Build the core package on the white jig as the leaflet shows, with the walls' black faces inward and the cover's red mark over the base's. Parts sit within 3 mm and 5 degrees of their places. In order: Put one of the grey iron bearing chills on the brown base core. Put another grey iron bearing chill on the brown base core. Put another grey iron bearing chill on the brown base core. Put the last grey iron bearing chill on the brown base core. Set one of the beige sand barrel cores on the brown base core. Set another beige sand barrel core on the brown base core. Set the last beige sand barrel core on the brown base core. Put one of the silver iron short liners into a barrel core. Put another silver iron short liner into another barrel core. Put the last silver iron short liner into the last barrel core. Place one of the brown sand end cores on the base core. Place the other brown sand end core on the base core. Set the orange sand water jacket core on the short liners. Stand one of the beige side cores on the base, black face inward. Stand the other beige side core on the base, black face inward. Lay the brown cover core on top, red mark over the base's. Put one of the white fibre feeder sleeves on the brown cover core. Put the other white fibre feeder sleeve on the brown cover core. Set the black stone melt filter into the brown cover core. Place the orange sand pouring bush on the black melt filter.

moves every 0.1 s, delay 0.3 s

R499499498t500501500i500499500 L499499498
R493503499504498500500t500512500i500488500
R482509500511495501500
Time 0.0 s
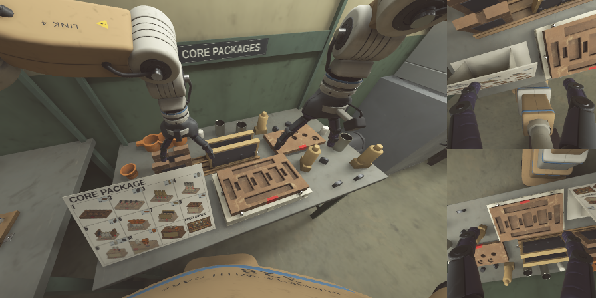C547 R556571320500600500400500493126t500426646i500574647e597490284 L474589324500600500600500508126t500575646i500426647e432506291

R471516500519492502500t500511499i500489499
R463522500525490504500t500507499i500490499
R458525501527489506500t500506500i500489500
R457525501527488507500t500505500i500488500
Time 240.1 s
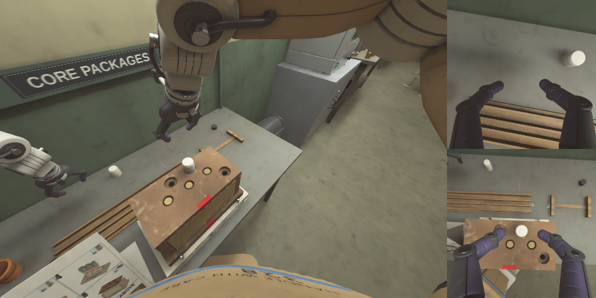C547 R472562327470590532572500569050t500467646i500533647e546496290 L348637325469593519553500585056t500536646i500464647e370541265

L497501500
hold
hold
hold
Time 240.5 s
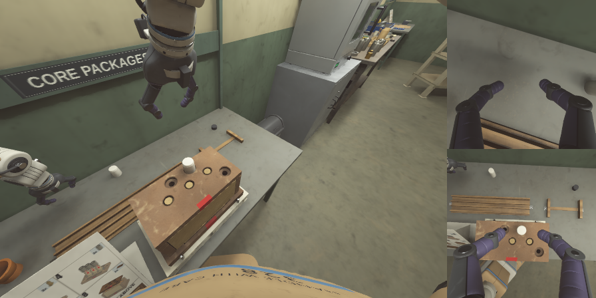C547 R472547326470590531572500569050t500467646i500533647e545487281 L334645323462591518544500590056t500536646i500464647e372548267

hold
L502497499
L503497500500499500500
hold
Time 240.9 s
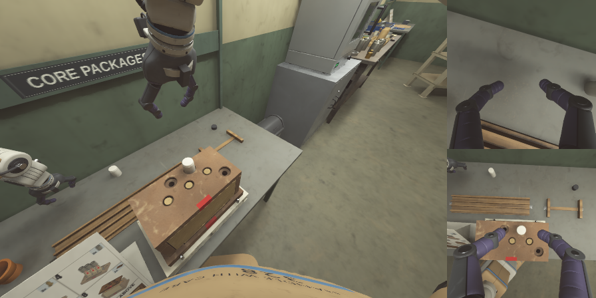C547 R472547326470590531572500569050t500467646i500533647e544487281 L334645323462590519544500590056t500536646i500464647e372548267

L502498499500500500500
hold
hold
B498502494
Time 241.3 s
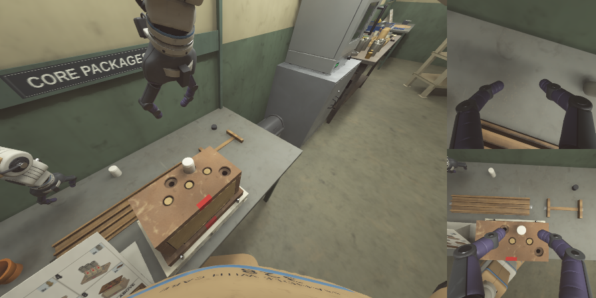C547 R472547326470590531572500569050t500467646i500533647e544487281 L334645324462591519544500590056t500536646i500464647e372548267

B494506480
B488511463
B484516448
B481519439
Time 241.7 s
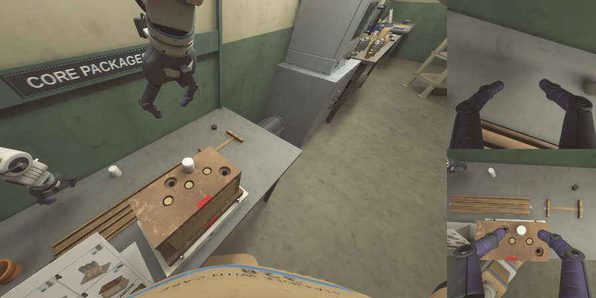C547 R472547326470590531572500569050t500467646i500533647e544487281 L334645323462591519544500590056t500536646i500464647e372548267

B479521432
B479521432
B481519439
B485515453
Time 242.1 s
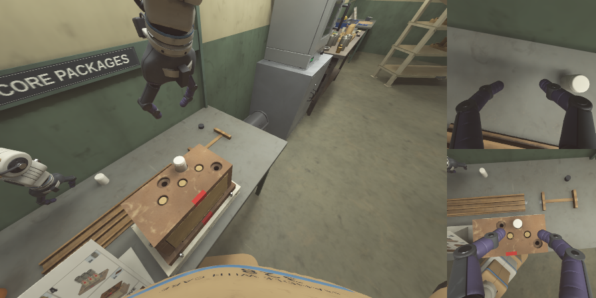C547 R472547326470590531572500569050t500467646i500533647e544487281 L334645323462591519544500590056t500536646i500464647e372548267

B490510468
B496505485
hold
hold
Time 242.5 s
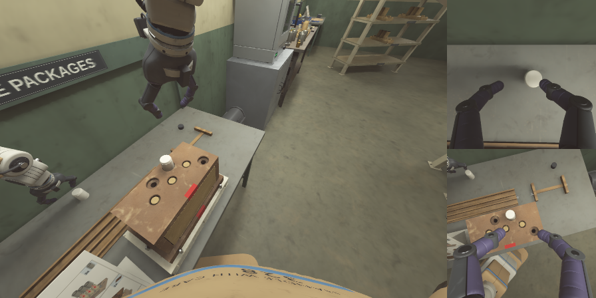C547 R472547327470590531572500569050t500467646i500533647e545488280 L334645324462591519544500590056t500536646i500464647e373548269

hold
hold
hold
hold
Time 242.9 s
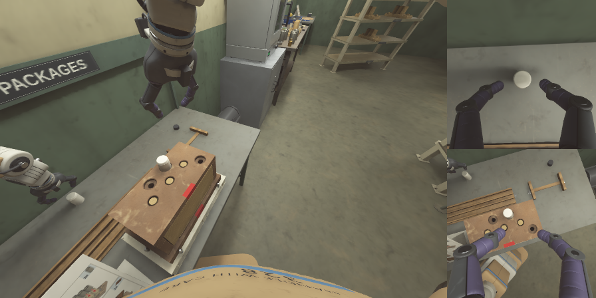C547 R472547327470590531572500569050t500467646i500533647e545488281 L335645324462591518544500590056t500536646i500464647e373548267

hold
R514508498 L501510501
R528518497 L501522502
R541528496 L500526503
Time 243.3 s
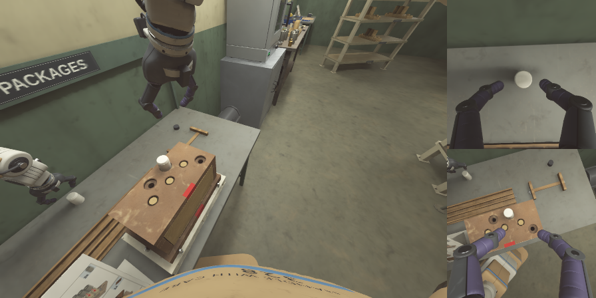C547 R472547326470590531572500569050t500467646i500533647e544487281 L334645324462591519544500590056t500536646i500464647e372548267

R549534496 L499524502t500495500i500505500
R552537495 L498518501
R554539494 L498513500t500495500i500505500
R554539494 L499506499t500495500i500505500
